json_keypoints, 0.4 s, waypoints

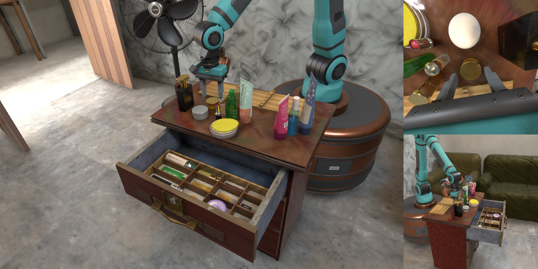R 640 -142 673, 0 0 -100, 34 -94 0, 61. Camera 1217 555 1152, -47 -65 -59, -77 63 -8
{"arm": {"points": [639.8, -141.7, 793.2, 626.0, -103.4, 673.1, 653.8, -180.0, 673.2]}}

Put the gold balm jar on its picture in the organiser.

{"arm": {"points": [640.1, -141.3, 770.2, 626.3, -103.0, 650.2, 654.1, -179.6, 650.2]}}
